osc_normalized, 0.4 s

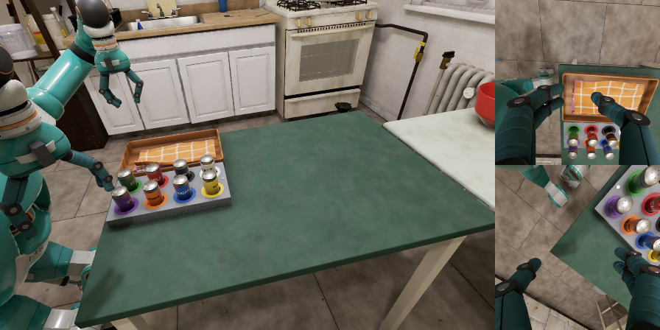R 364 -165 180, -1 0 -100, 71 70 -1, 110, tips 0 -64 145, 12 63 146, -12 63 147. L 382 282 179, 0 0 -100, 100 1 0, 40, tips 0 29 145, 12 -28 147, -12 -28 146. Base. Camera 621 -524 480, 12 78 -61, 98 -20 -6

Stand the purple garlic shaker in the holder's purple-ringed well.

[-0.016, -0.231, 0.022, 0.000, 0.000, 0.000, -0.75, 0.000, 0.000, 0.000, 0.000, 0.000, 0.000, 0.000, 0.000, 0.000, 0.000, 0.000, 0.000, 0.000, 0.000, 0.000, 0.36, 0.000, 0.000, 0.000, 0.000, 0.000, 0.000, 0.000, 0.000, 0.000, 0.000, 0.000, 0.000]
